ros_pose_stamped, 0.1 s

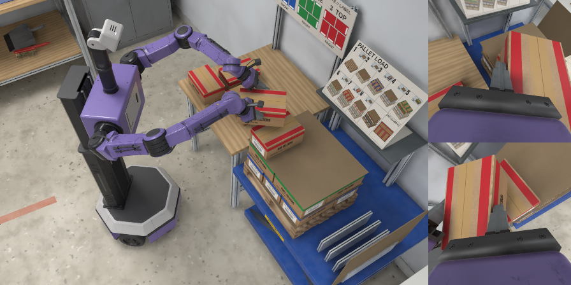R 704 -11 387, 58 35 -74, 21 -94 -28, 0. L 726 147 388, 79 -6 -61, -5 -100 4, 0. Base. Camera 662 -1149 1705, -8 59 -80, 99 12 -2
right_pose: {position: {x: 0.7042, y: -0.0109, z: 0.3866}, orientation: {x: -0.931, y: -0.055, z: -0.319, w: 0.170}}
right_gripper: {position: 0.0000}
left_pose: {position: {x: 0.7258, y: 0.1471, z: 0.3876}, orientation: {x: 0.898, y: -0.013, z: 0.439, w: 0.027}}
left_gripper: {position: 0.0000}
base: {forward: 0.0000, left: 0.0000, turn_left: 0.000}

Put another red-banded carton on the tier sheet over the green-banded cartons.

right_pose: {position: {x: 0.7012, y: -0.0032, z: 0.3891}, orientation: {x: -0.929, y: -0.060, z: -0.320, w: 0.179}}
left_pose: {position: {x: 0.7237, y: 0.1398, z: 0.3886}, orientation: {x: 0.898, y: -0.016, z: 0.439, w: 0.029}}
left_gripper: {position: 0.0005}
base: {forward: 0.0000, left: 0.0000, turn_left: -0.015}
